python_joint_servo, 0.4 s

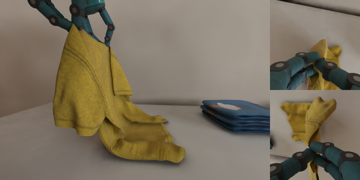R joints 151 13 -78 77 104 -105 3, 393 147 1071, 33 -23 -91, 1 97 -24, 0, tips 0 -9 144, 12 1 146, -12 3 146. L joints 126 74 -71 105 -80 80 -26, 552 148 1074, 37 -22 -90, 0 -97 23, 0, tips 0 8 145, 12 -1 146, -12 -3 146. Torso joints 393. Base. Head 6 9. Camera 189 9 978, 98 10 -15, 10 -100 0
right.servo_j([2.633, 0.225, -1.367, 1.341, 1.824, -1.824, 0.046])
right.gripper.move(0.000)
right.move_thumb(0.000, -0.009, 0.144)
right.move_index(0.012, 0.001, 0.146)
right.move_middle(-0.012, 0.003, 0.146)
left.servo_j([2.207, 1.300, -1.248, 1.833, -1.402, 1.398, -0.446])
left.gripper.move(0.000)
left.move_thumb(0.000, 0.008, 0.145)
left.move_index(0.012, -0.001, 0.146)
left.move_middle(-0.012, -0.003, 0.146)
torso.move(0.393)
base.move(0.000, 0.000, 0.000)
head.move(0.098, 0.149)

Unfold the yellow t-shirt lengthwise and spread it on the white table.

right.move_thumb(0.000, 0.014, 0.132)
right.move_index(0.012, -0.016, 0.136)
right.move_middle(-0.012, -0.016, 0.136)
left.move_thumb(0.000, -0.015, 0.131)
left.move_index(0.012, 0.016, 0.136)
left.move_middle(-0.012, 0.015, 0.136)
